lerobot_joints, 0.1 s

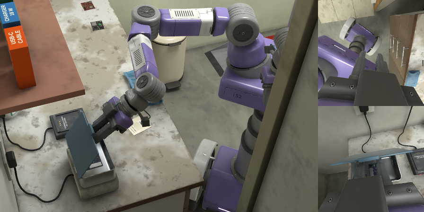R joints 66 68 83 101 43 -82 -97, 570 -457 1031, 53 -57 -63, -73 -68 0, 27. L joints -25 15 20 130 -24 53 87, 262 0 1077, 0 0 -100, 42 -91 0, 27. Torso joints 269. Camera 1368 25 2164, -64 -23 -74, -37 93 4
{"right_j1.pos": 66.5, "right_j2.pos": 67.7, "right_j3.pos": 82.8, "right_j4.pos": 100.6, "right_j5.pos": 43.2, "right_j6.pos": -81.9, "right_j7.pos": -96.6, "right_grip.pos": 28, "left_j1.pos": -24.5, "left_j2.pos": 14.8, "left_j3.pos": 20.3, "left_j4.pos": 130.0, "left_j5.pos": -24.1, "left_j6.pos": 53.2, "left_j7.pos": 87.1, "left_grip.pos": 29, "t1.pos": 268.8}

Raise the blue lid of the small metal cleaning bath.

{"right_j1.pos": 62.5, "right_j2.pos": 66.8, "right_j3.pos": 84.5, "right_j4.pos": 87.4, "right_j5.pos": 51.9, "right_j6.pos": -78.7, "right_j7.pos": -107.3, "right_grip.pos": 28, "left_j1.pos": -24.5, "left_j2.pos": 14.7, "left_j3.pos": 20.3, "left_j4.pos": 129.9, "left_j5.pos": -24.0, "left_j6.pos": 53.3, "left_j7.pos": 87.0, "left_grip.pos": 29, "t1.pos": 268.2}
